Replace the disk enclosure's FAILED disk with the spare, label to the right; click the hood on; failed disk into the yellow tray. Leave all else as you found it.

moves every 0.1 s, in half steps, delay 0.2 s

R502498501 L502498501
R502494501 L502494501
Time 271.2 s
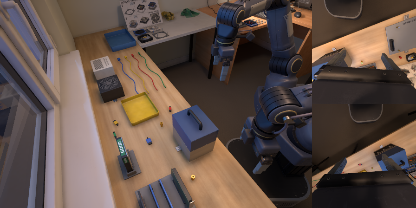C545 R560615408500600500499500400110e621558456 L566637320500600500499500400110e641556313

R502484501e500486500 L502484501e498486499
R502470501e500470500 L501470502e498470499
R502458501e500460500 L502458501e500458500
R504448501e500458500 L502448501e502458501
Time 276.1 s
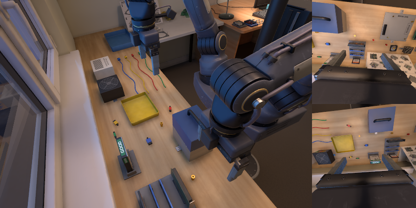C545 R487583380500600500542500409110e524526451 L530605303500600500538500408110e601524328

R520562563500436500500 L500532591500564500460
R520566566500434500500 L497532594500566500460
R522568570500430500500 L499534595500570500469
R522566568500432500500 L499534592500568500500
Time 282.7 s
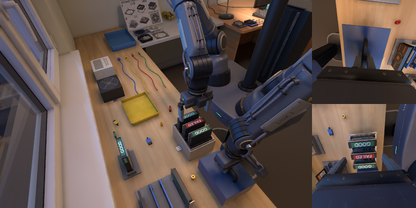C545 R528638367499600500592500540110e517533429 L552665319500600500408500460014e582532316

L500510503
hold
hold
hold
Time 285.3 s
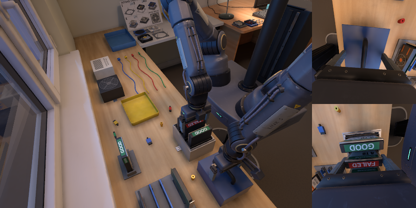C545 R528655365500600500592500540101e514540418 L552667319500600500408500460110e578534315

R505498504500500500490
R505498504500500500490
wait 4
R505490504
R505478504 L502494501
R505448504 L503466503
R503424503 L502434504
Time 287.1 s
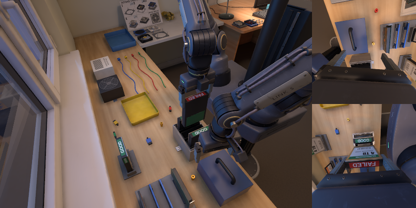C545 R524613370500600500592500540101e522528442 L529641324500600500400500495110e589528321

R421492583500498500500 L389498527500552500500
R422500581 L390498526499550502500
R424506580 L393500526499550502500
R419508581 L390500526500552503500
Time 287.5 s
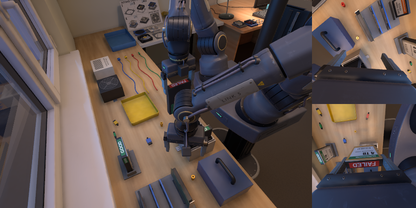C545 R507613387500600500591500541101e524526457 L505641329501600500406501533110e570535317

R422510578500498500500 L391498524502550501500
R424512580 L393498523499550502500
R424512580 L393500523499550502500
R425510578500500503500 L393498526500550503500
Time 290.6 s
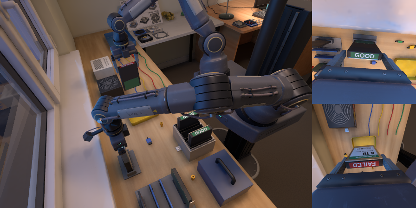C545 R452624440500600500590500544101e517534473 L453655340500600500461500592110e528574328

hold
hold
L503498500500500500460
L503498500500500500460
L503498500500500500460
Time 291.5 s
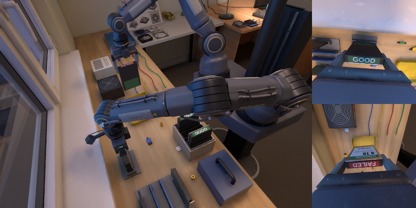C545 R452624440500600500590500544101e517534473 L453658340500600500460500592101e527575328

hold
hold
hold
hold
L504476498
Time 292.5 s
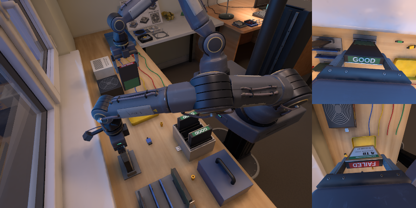C545 R452624440500600500590500544101e517534473 L453648340500600500460500592101e529569328

L529398509500482500500
L553410515500466500500
L575432523500452500500
L588452526500440500500
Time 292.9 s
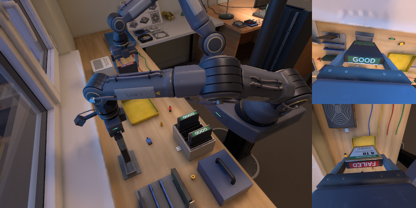C545 R452624440500600500590500544101e517534473 L457628341500600500452500588101e536557328

L595466530500436500500
L595472530500436500500
L597474531500434500500
L595474530501436498500
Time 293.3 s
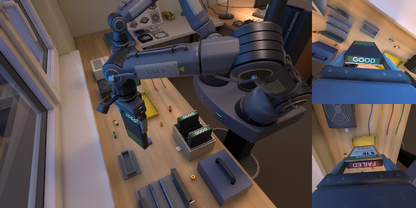C545 R452624440500600500590500544101e517534473 L475618347499600500419499559101e552541327

L598478532501438498500
L601482532500440500500
L604488534500446500500
L602492533501450498500
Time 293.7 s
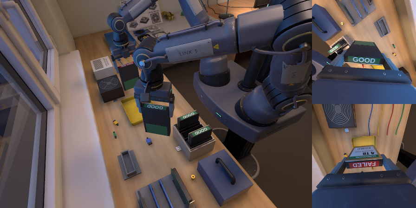C545 R452624440500600500590500544101e516534473 L496615354499600500401499515101e569530330

L601496532501452498500
L597498531498456499500
L586512527498462499500
L566530521501472498500
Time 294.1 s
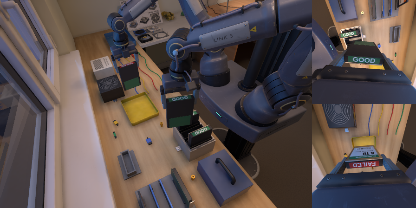C545 R452624440500600500590500544101e516534473 L520614362499600500404499473101e586524332

L538554511501484498500
L515568504
L504560501500498500500
L503542500
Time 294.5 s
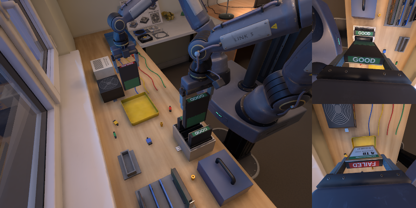C545 R453624440500600500590500544101e516534473 L529623365500600500408500460101e586523333

L503520500
hold
L503498500
hold
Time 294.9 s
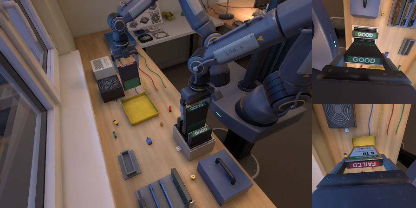C545 R452624440500600500590500544101e516534473 L529632365500600500408500460101e581524333

hold
hold
L503508500
L501522498
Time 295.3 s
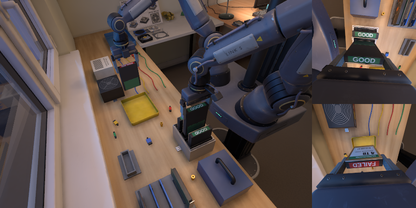C545 R452624440500600500590500544101e516534473 L529632365500600500408500460101e581524333

L501530498
L503534500
L504548501
L503560500
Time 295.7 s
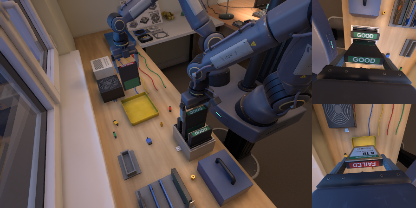C545 R452624440500600500590500544101e516534473 L529641365500600500408500460101e576526334

L503562500
L503556500
L503538500
L503522500
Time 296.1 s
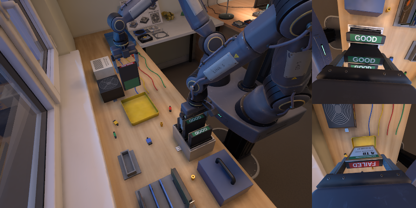C545 R452624440500600500590500544101e516534473 L529654365500600500408500460101e563530336

L503516500
L503514500
R503496500 L503516500
hold
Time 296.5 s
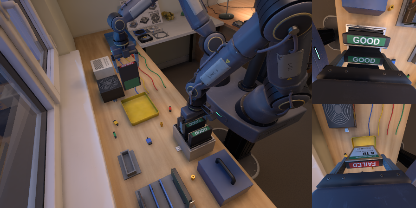C545 R453624440500600500590500544101e516534473 L529657365500600500408500460101e560531337

hold
hold
L504506498
L504498498
L506494499
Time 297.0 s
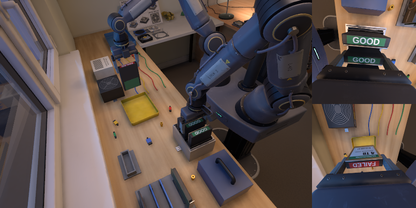C545 R453624440500600500590500544101e516534473 L529657365500600500408500460101e560532337

L506492499
hold
hold
L504496501500500500510
L503498500
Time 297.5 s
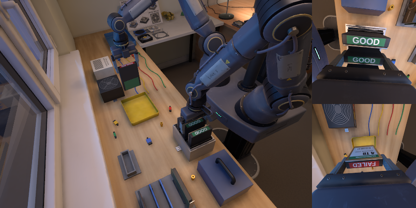C545 R453624441500600500590500544101e517534474 L529657365500600500408500460101e560532337

hold
hold
hold
L503500500
hold
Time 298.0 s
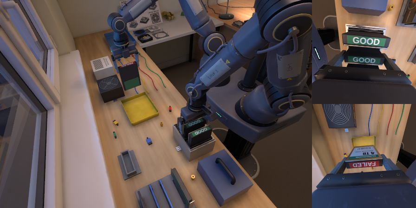C545 R453624441500600500590500544101e516534473 L529657365500600500408500460110e560532337

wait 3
L504468498
L504438498
L506428492
L511438483500500500460
L524458455500500500460
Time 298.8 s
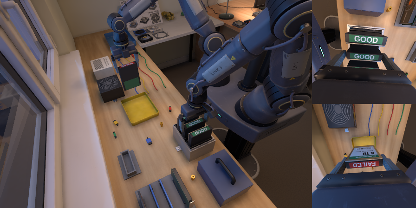C545 R453624441500600500590500544101e516534473 L529648365500600500408500460110e570528334

L540476424500500500460
L549490406
L553500401
L552512400498500499460
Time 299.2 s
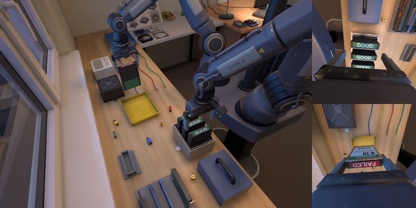C545 R453624441500600500590500544101e516534473 L535640353499600500408500460108e586525329

L551524402498500499462
L547536409
L545540415
L536534434
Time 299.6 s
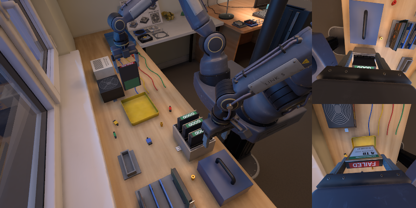C545 R453624440500600500590500544101e516534473 L545644332500600500408500460068e595525325

L524522455
L512512476
L506506489
hold
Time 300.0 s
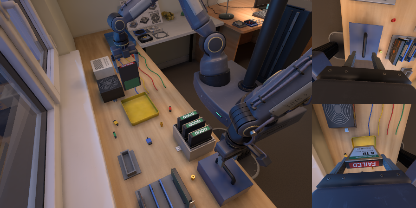C545 R453624440500600500590500544101e516534473 L552651319500600500408500460048e595526322

hold
hold
hold
hold
hold
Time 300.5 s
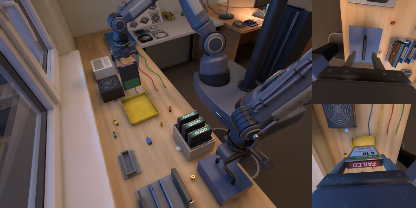C545 R453624440500600500590500544101e516534473 L552651319500600500408500460048e595527322

hold
L500520503500502500486
L500542503
L500556503
L502558501
L503548500
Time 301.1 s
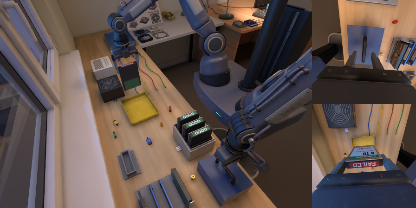C545 R453624440500600500590500544101e516534473 L552659319500600500408500461034e586530318

L503532500
L502516501
hold
hold
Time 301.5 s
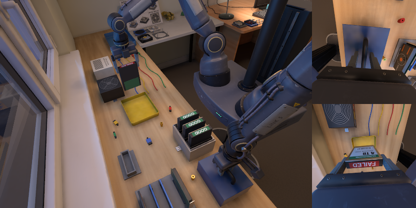C545 R453624440500600500590500544101e516534473 L552667319500600500408500461034e577534316

L503498500500500500466
hold
hold
hold
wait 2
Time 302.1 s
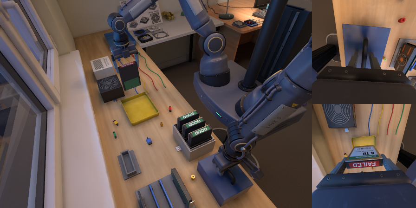C545 R453624440500600500590500544101e516534473 L552667319500600500408500461020e577534316

hold
hold
L503476500
L503448500
L503420500
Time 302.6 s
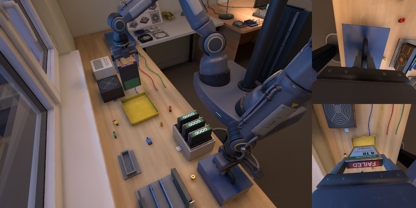C545 R453624440500600500590500544101e516534473 L552666319501600500408500461014e579533316

L502398501
L500390503
L498390506
L493392515
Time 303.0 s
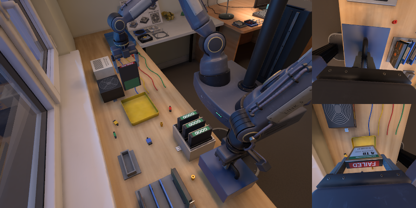C545 R453624440500600500590500544101e516534473 L552645319500600500408500461014e600525325

L487400528
L476414550
L465438570
L457462586
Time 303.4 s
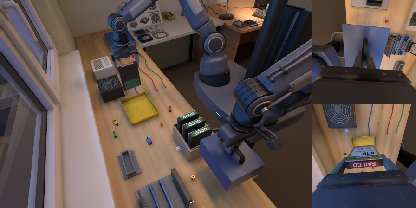C545 R453624440500600500590500544101e516534473 L550626324500600500408500461014e614523334

L453486594
L452496598
L452498598
L455502595
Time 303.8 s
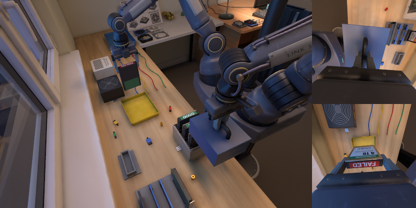C545 R453624440500600500590500544101e516534473 L539620345501600499408500461014e606523330

L458508588
L469522565
L481536539
L493554518
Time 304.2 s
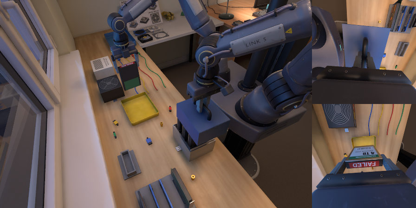C545 R452624440500600500590500544101e516534473 L530622363501600499408500461014e589524330

L501568506
L503562500
L503546497
L503524497
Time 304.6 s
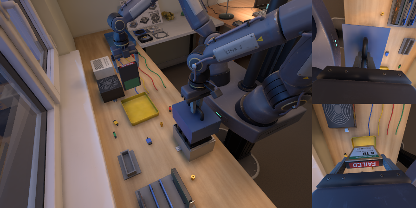C545 R453624440500600500590500544101e516534473 L529635366501600500408501461014e578526330

L504510498
L503500500
hold
hold
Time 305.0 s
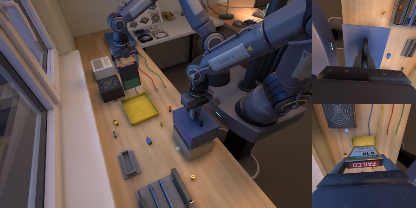C545 R453624440500600500590500544101e517534473 L529639365500600500408500461014e575527330

L503510500
L503522500
L503526500
L501522498
L503520500
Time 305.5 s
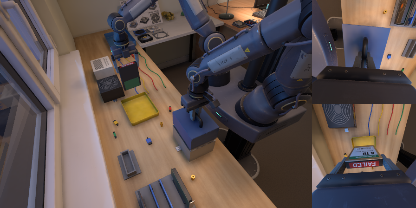C545 R453624440500600500590500544101e516534473 L529642365500600500408500461014e572528331

L503520500
L504520501
hold
hold
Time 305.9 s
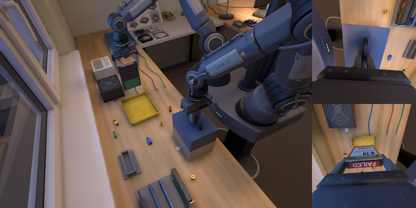C545 R453624440500600500590500544101e516534473 L529644365500600500408500460014e570529331

hold
L504510501
L506502499
L506496499
L504494501
